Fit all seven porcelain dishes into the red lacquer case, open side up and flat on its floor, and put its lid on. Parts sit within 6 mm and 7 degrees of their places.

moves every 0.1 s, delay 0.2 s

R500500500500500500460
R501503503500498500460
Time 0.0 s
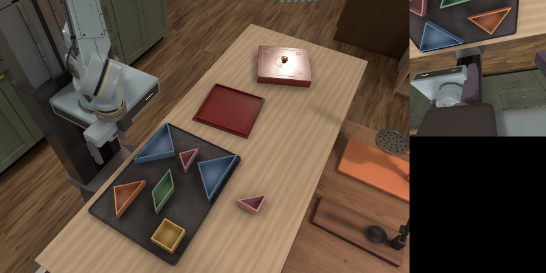C551 R448655373500600501450501413072e424569442

R504508507500495500460
R508517515500490500460
R512527523500484500472
R514534529500481500500
R515539531499479500500
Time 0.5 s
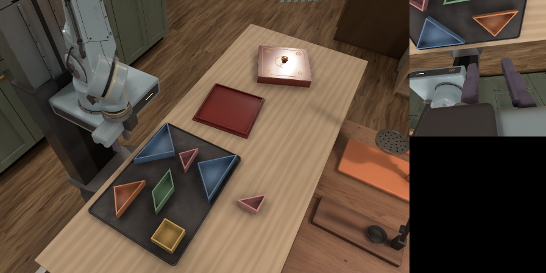C551 R452663380500600501464501407017e425569442

R516542532499479500500
R515544532500479500500
R514546529500480500500
R513546527500482499500
R512546524500484499500
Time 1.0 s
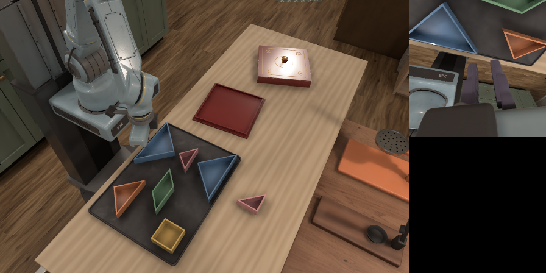C551 R460686396499600500502500400017e433572439

R510544520500487500500
R507534514500491500500
R504523508500495500500
R501511503499498499500
hold
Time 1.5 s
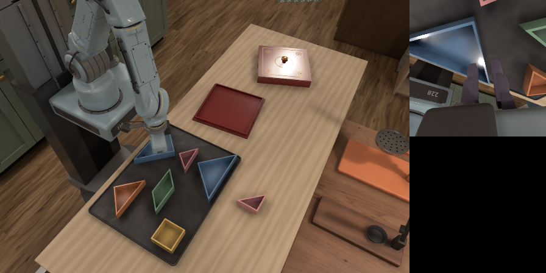C551 R465706405499600500524501403017e445579431

R500501501500500500500
R500500500
hold
R500504499
R501511498
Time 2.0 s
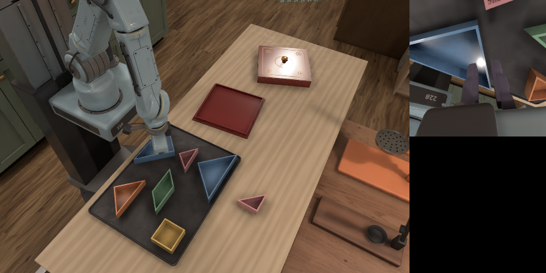C551 R465707406500600500525500403017e447581429

R501515497
R500516498
R500513499
R500511498501500500483
R501506498
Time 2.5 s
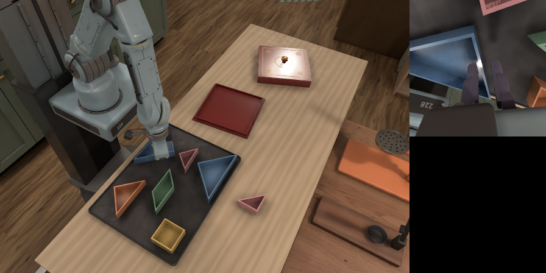C551 R465715405500600500525500403017e451586423

R500503499
R500501500
hold
hold
R500494500
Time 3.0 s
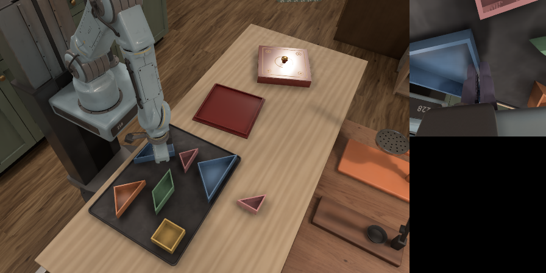C551 R465716404500600501525501403003e451587421

R501485501
R506473508500504500500
R514468517500509501500
R524475529500516501500
R532487539500523500500
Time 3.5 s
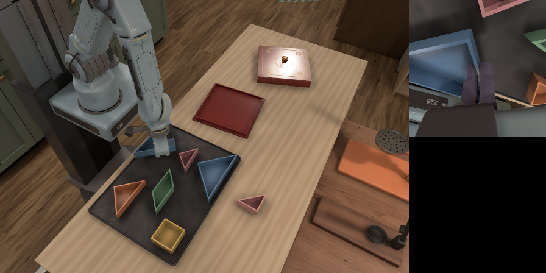C551 R468706408500600500518500402003e448580432

R536496543500526500500
R536499544500526500500e522504543
R537500545501526500500e521506544
R536499544501525500500
R535500544500525500500
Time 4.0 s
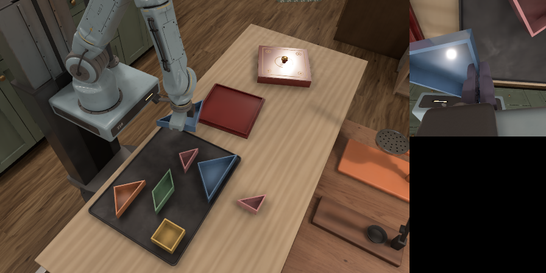C551 R485703427499600500476500403003e456580451

R535500544500525499500
R536500545501526499500
R537499544501526500500
R536500544500526500500
R535502543500525499500
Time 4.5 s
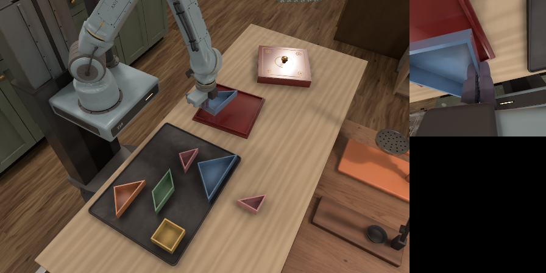C551 R505703451499600500433500426003e465585474

R532506540501523499500
R529510535501521499500
R520512524500514499500
R511510513500508500500
R504506505
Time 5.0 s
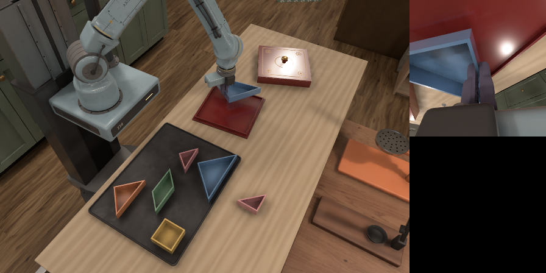C551 R522706472500600500408500461003e471596495

hold
hold
hold
R500504499501500499500e502502501
R499508499
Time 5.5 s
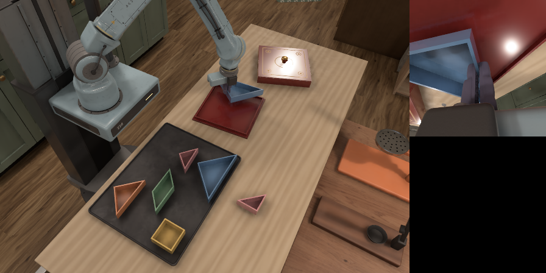C551 R524709474499600500406499465003e473599498

R499510499
R500510500
R500509500
R500507500
R500505500
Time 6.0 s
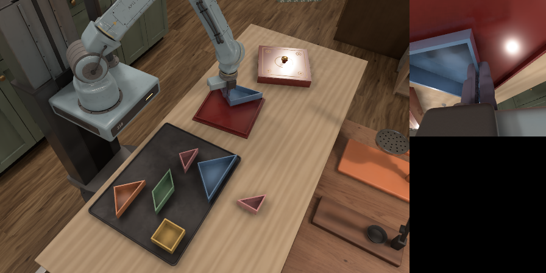C551 R524713474500600501406500465003e475601499

R500503501
R500501501
hold
hold
R500501500500500500511
hold
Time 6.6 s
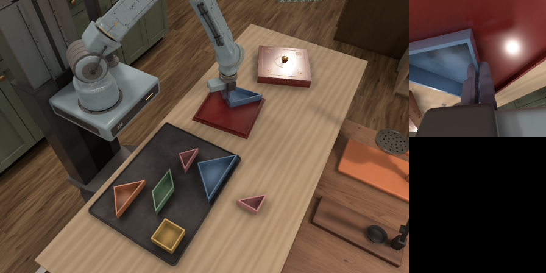C551 R524715474500600501406500465003e476603499

hold
hold
hold
hold
R501493500
R502485499
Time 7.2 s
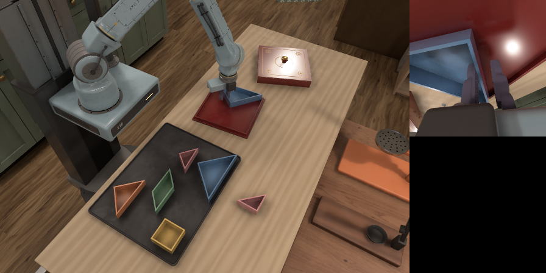C551 R524716474500600501406500465017e476603499

R501477489500503500500
R500474476500507500500
R498481460500511500500
R497491449500514500500
R497498443500515500500
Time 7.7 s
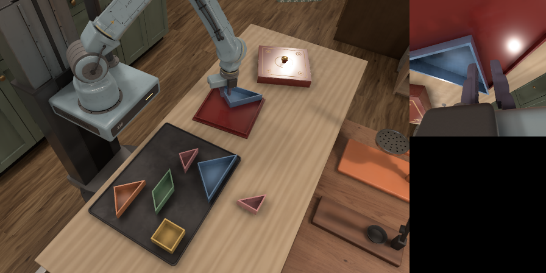C551 R524706467500600501404500472017e473598496

R497500444500515500500
R497500443500516500500
R496500442500516500500
R496500443500515500500e513510472
R497500444500515500500
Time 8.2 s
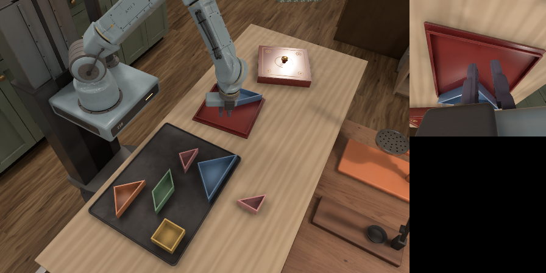C551 R522705433500600501400500504017e480599477

R497500443499516500500
R496500444499516500500
R496501444500516500500
R497502445500515500500
R497504449500513500500
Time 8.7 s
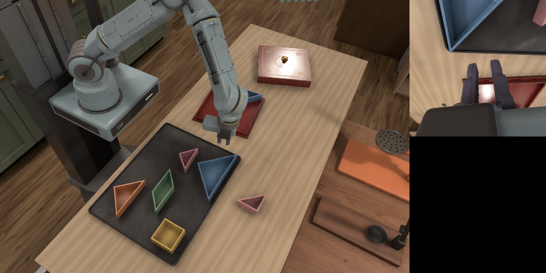C551 R520705402500600500406500533017e486606460

R497507455500512500500
R498508468500509500500
R499507482499505500500
R499504493
R500501498500501500500
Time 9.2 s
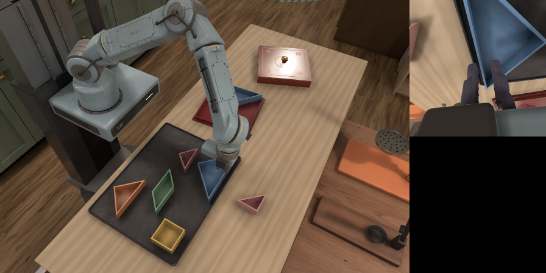C551 R518708382499600501414499550017e489614447

R500500500
hold
R500501500
R501506500
R501511500
R500514500
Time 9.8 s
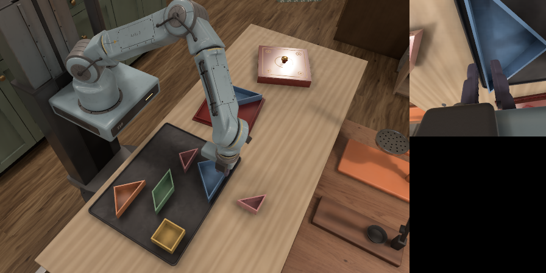C551 R518708381499600500414499551017e490615445

R499514501500500499500
R499512501
R498508501500500500483
R498504501
R499502501
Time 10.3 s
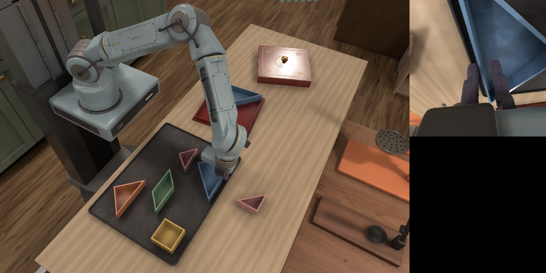C551 R518715382500600500414500551017e491619444

R500501500
hold
hold
R500488500e498495505
R502475503
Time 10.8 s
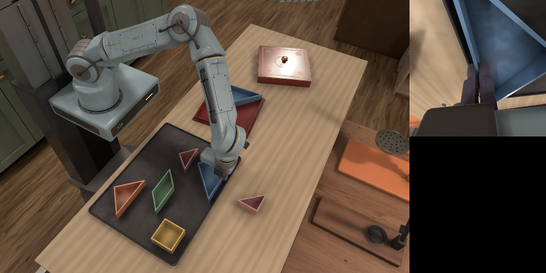C551 R517716382500600500414500551003e492619444

R508469517500499500500
R515472532500498500500
R520482545500498500500
R523493550500498500500
R523499550500497500500
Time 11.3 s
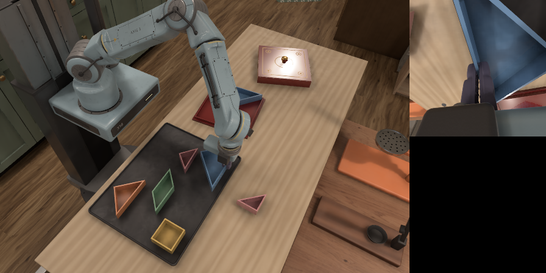C551 R521705389500600500414500550003e489612452

R523499550
R523499552500498500500e501504537
R523500551500497501500
R524500552500497500500
R523500550500498500500
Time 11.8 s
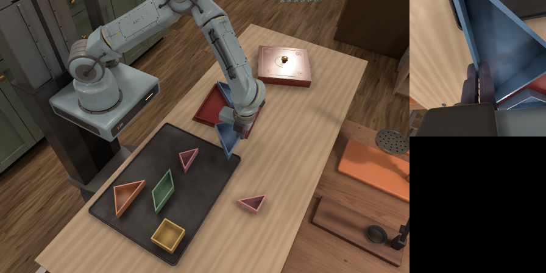C551 R534703416500600500412500547003e489611472

R523501552500498500500
R522502549500497500500
R518504541
R512506527500499500500
R507504514
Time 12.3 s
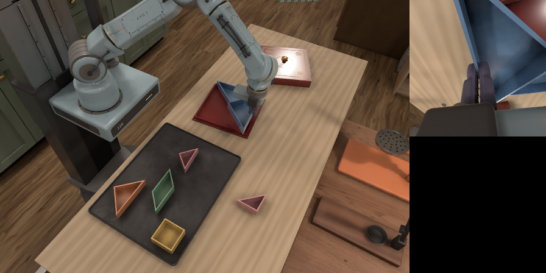C551 R547704444500600499409500542003e489615488

hold
hold
R499500500
hold
R500504500
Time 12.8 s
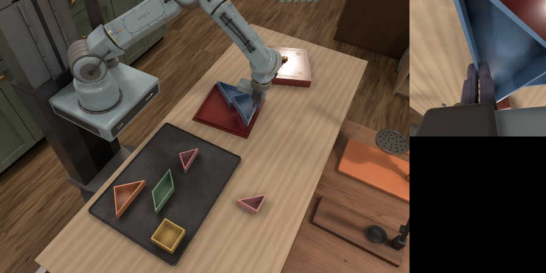C551 R550705451500600499409500542003e489618492

R500508499501500500500
R500511500
R499512501e504509503
R499511502
R499510502
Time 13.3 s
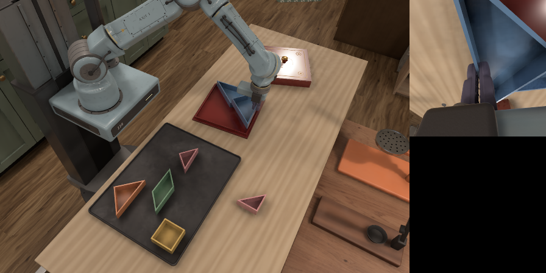C551 R550709451500600500409500542003e490619492

R499509501
R500508501
R500505500
R500503500
hold
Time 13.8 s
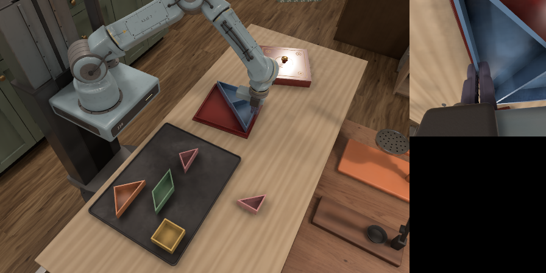C551 R550714452500600500409500542003e491623493

R500501500
hold
hold
R500501500500500500511
hold
hold
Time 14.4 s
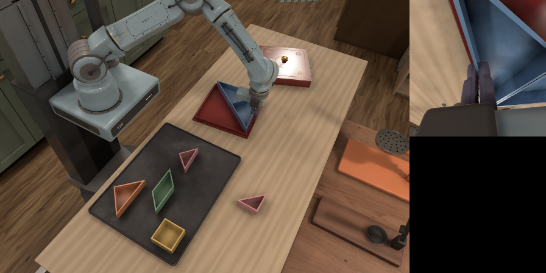C551 R550715452500600500409500542003e492624493

hold
hold
hold
R501493499
R502485497
R501477489500503500500
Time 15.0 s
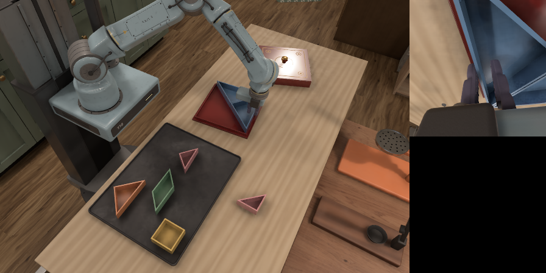C551 R550715452499600500409499542017e492624493

R498474478500506500500
R495481462500511500500
R494491450500515500500
R494498445500516500500
R494499445500516500500
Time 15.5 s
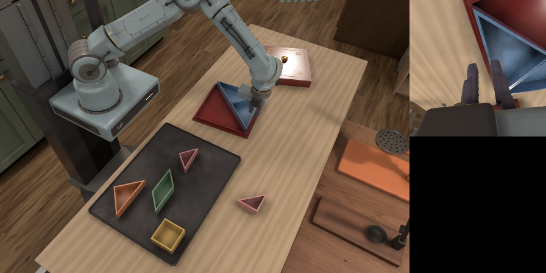C551 R549704436500600500417500556017e492619484

R493499443500517500500
R493501444500516500500e509512467
R493501444500516500500e508514466
R494500445500516500500
R493500443500517500500
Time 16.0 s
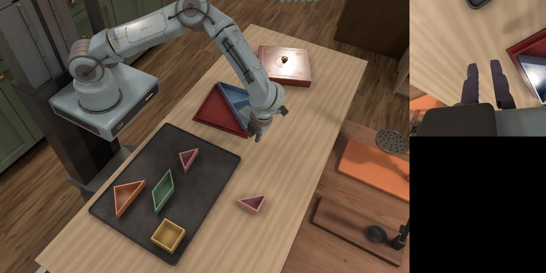C551 R545704406499600500438499578017e497624465

R493500445500516500500
R493501445500516500500
R493502445499516499500
R495507451499514499500
R495510458500513500500
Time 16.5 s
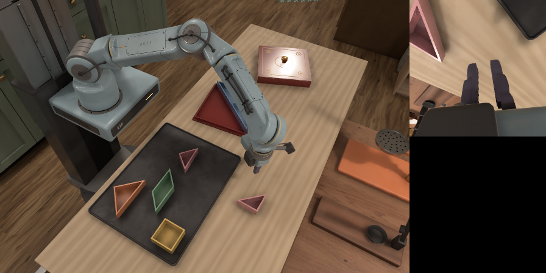C551 R541704378499600501462499593017e498631446

R497511471500509500500
R498509484500504499500
R500505494
hold
hold
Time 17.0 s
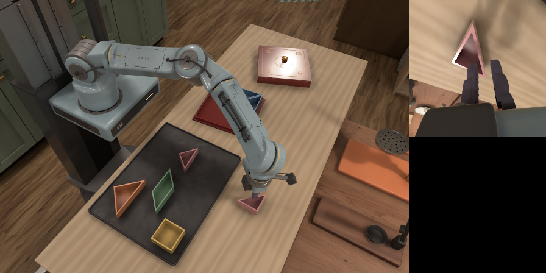C551 R539709362500600501478499598017e496641429

R500500501
R500501500
R500506500500501500500
R500512500
R500515501
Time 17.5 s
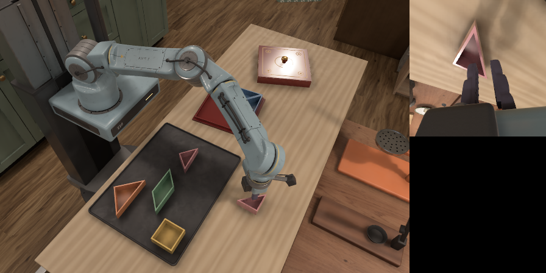C551 R539710362500600501478499598017e496641429

R500514501
R500511502
R499508502500500500483
R499504502
R500502501
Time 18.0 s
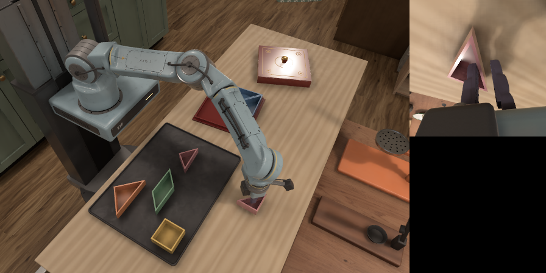C551 R539717362500600501479499598014e497645429

hold
hold
hold
R500492500e501499503
R500482501e499491505
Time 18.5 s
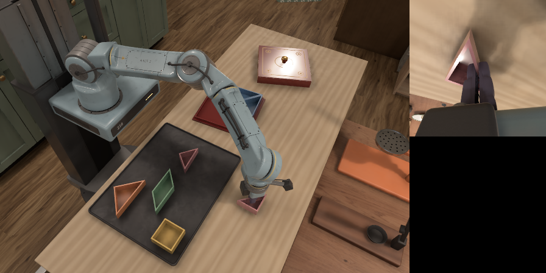C551 R539717363500600501479499598002e497645429

R498471510500497500500e498477513
R495466522500494500500e499468526
R491474538499491500500
R488486550500488501500
R487495555500486501500
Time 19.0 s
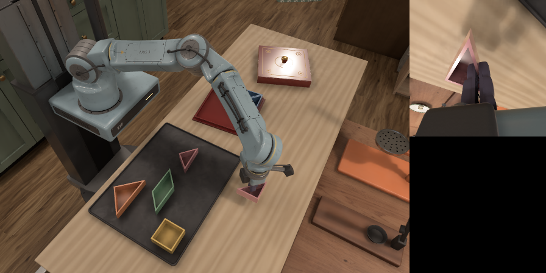C551 R537705369501600500473500596002e497637435

R487498556500485501500
R487499556500486501500
R487500555500486501500
R487500554500486501500
R488500555500486500500
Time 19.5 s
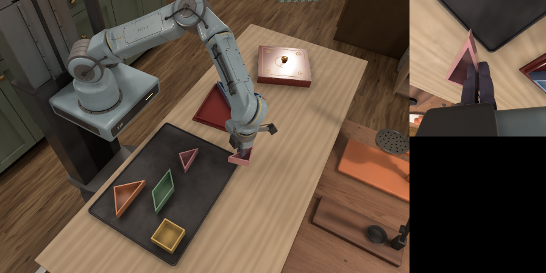C551 R530703402500600500447500585002e493617466

R488500556500486500500
R487500556500486501500e482483539
R487500556500485501500e480485538
R487500555500485501500e479485535
R487499555500486500500e477486533
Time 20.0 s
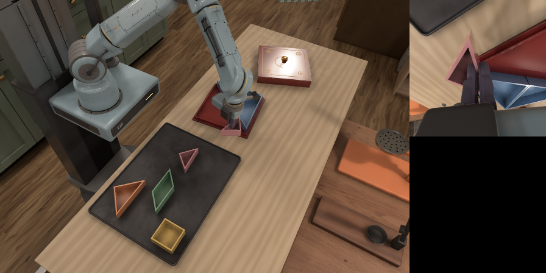C551 R523703432500600500426500567002e483607487

R487500555500486500500
R488502552500487500500
R489504549500488501500
R492505535500491501500
R495505522500494500500
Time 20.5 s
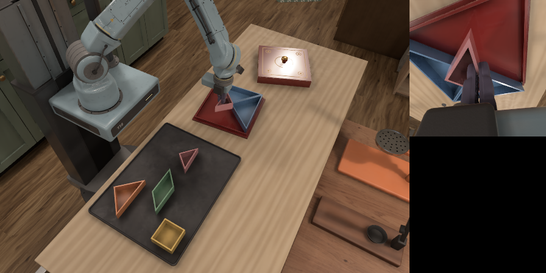C551 R517704458500600500412500548002e473601501

R498503510
hold
R500500500
hold
R500500500
R500504501501500500500
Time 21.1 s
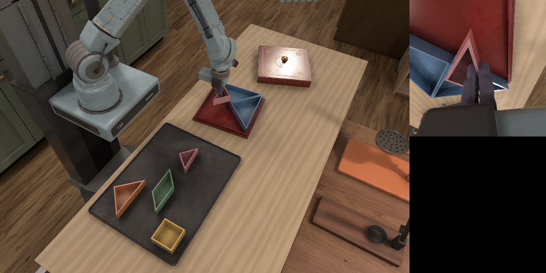C551 R516705467499600500409500542002e469600506

R500509501
R501513500
R502513501
R502512501
R502510501
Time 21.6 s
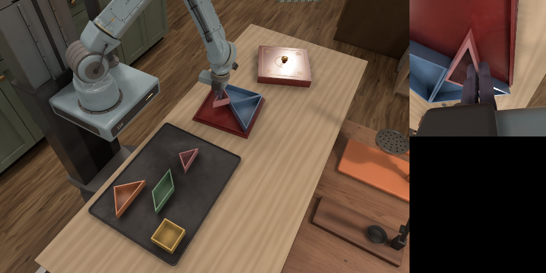C551 R516710467499600500409499542002e472603506

R501509501
R500508500
R500506500
R500504500
R500502500
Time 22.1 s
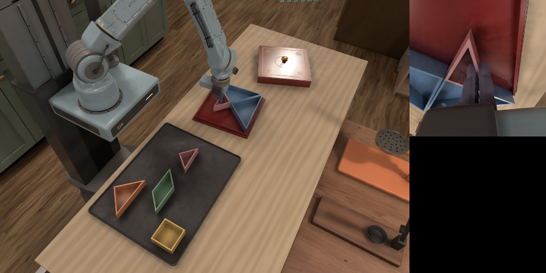C551 R517715467499600500409499542002e475606506

hold
hold
R500501500500500500511
hold
hold
hold
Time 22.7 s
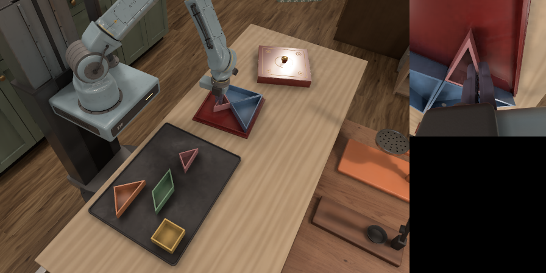C551 R517716467500600501409499542007e475606506

hold
hold
R502492500
R502483497
R495475487
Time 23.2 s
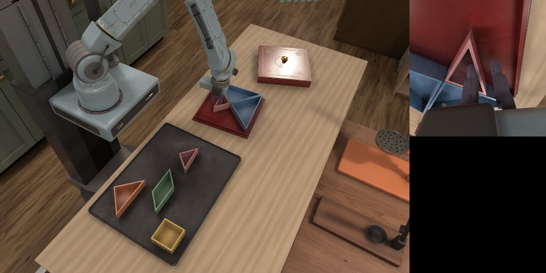C551 R517716467500600501409499542017e475606506

R487474475
R480482462500501500500e495482478
R476492453500502501500e502488472
R474498449500502501500e506490466
R473500449500502500500e506491464
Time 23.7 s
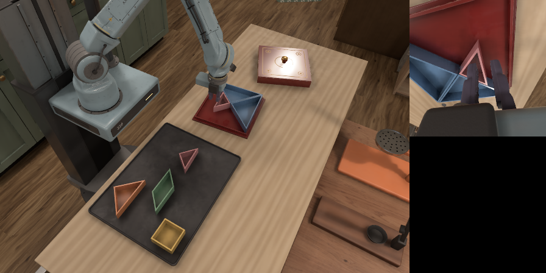C551 R511705455500600501409499542017e471596496

R473500450
R473500449499502500500
R474500449
R474500451500502501500
R474500451500502501500
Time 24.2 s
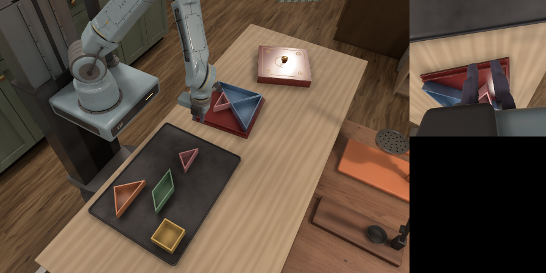C551 R496704427500600501411500545017e474592475

R473500449
R473500450500502500500e501503461
R473500450
R474500450499502500500
R474500449
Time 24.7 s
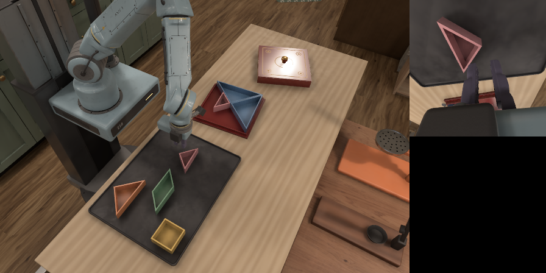C551 R481704400500600501412499548017e474593452

R475504454500501500500
R477507458500502501500
R484509469
R491508483
R496505492
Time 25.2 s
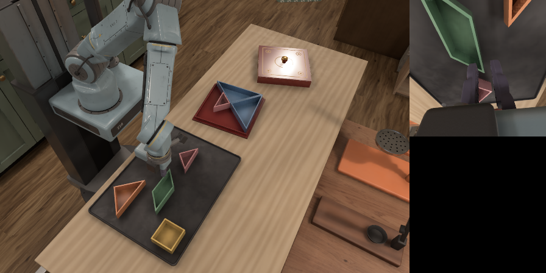C551 R468706377499600501414499550017e472597434

hold
hold
hold
R501506501500501499500
R501512501
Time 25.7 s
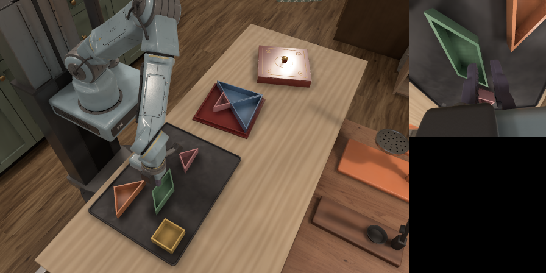C551 R466708372499600500414499551017e472599429

R500515500501500499500
R500514501
R498511501
R498508501500500500483
R499505501
